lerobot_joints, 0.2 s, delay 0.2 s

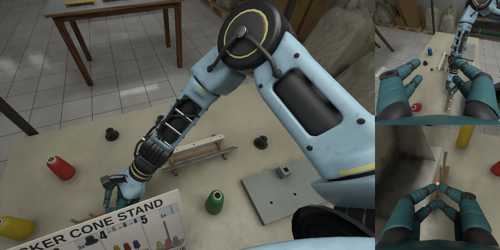R joints 109 -1 -143 105 55 13 126, 335 115 98, -15 68 -71, 97 22 0, 2, tips 19 -9 131, 19 9 131, -19 5 130, -19 -6 130. L joints 42 55 3 121 -67 88 -108, 409 183 473, 28 -82 -49, -95 -31 -3, 62, tips 19 39 131, 19 -39 131, -19 -39 131, -19 39 131. Torso joints 764. Base. Camera 125 -24 638, 59 -22 -78, -35 -94 0
{"right_j1.pos": 109.3, "right_j2.pos": -0.5, "right_j3.pos": -143.3, "right_j4.pos": 105.0, "right_j5.pos": 55.5, "right_j6.pos": 12.7, "right_j7.pos": 126.1, "right_grip.pos": 2, "right_thumb_x.pos": 18.6, "right_thumb_y.pos": -9.2, "right_thumb_z.pos": 130.8, "right_index_x.pos": 18.6, "right_index_y.pos": 9.3, "right_index_z.pos": 131.4, "right_middle_x.pos": -18.6, "right_middle_y.pos": 4.7, "right_middle_z.pos": 130.2, "right_ring_x.pos": -18.6, "right_ring_y.pos": -6.3, "right_ring_z.pos": 130.1, "left_j1.pos": 41.6, "left_j2.pos": 54.9, "left_j3.pos": 3.2, "left_j4.pos": 120.8, "left_j5.pos": -67.3, "left_j6.pos": 87.7, "left_j7.pos": -107.9, "left_grip.pos": 55, "left_thumb_x.pos": 18.6, "left_thumb_y.pos": 38.8, "left_thumb_z.pos": 131.3, "left_index_x.pos": 18.6, "left_index_y.pos": -39.3, "left_index_z.pos": 130.6, "left_middle_x.pos": -18.6, "left_middle_y.pos": -39.3, "left_middle_z.pos": 130.7, "left_ring_x.pos": -18.6, "left_ring_y.pos": 39.3, "left_ring_z.pos": 130.7, "t1.pos": 763.8, "forward.pos": 0.0, "left.pos": 0.0, "turn_left.pos": 0.0}

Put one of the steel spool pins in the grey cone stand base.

{"right_j1.pos": 116.1, "right_j2.pos": 8.1, "right_j3.pos": -141.2, "right_j4.pos": 112.8, "right_j5.pos": 59.4, "right_j6.pos": 7.4, "right_j7.pos": 128.1, "right_grip.pos": 0, "right_thumb_x.pos": 18.6, "right_thumb_y.pos": 1.7, "right_thumb_z.pos": 126.3, "right_index_x.pos": 18.6, "right_index_y.pos": -7.5, "right_index_z.pos": 123.2, "right_middle_x.pos": -18.6, "right_middle_y.pos": -9.2, "right_middle_z.pos": 122.9, "right_ring_x.pos": -18.6, "right_ring_y.pos": 7.3, "right_ring_z.pos": 123.1, "left_j1.pos": 41.8, "left_j2.pos": 54.9, "left_j3.pos": 2.9, "left_j4.pos": 120.8, "left_j5.pos": -67.3, "left_j6.pos": 87.7, "left_j7.pos": -107.8, "left_grip.pos": 56, "left_thumb_x.pos": 18.6, "left_thumb_y.pos": 38.9, "left_thumb_z.pos": 131.2, "left_index_x.pos": 18.6, "left_index_y.pos": -40.0, "left_index_z.pos": 131.4, "left_middle_x.pos": -18.6, "left_middle_y.pos": -40.0, "left_middle_z.pos": 131.4, "left_ring_x.pos": -18.6, "left_ring_y.pos": 40.0, "left_ring_z.pos": 131.4, "t1.pos": 763.8, "forward.pos": -0.2, "left.pos": -0.1, "turn_left.pos": 0.0}
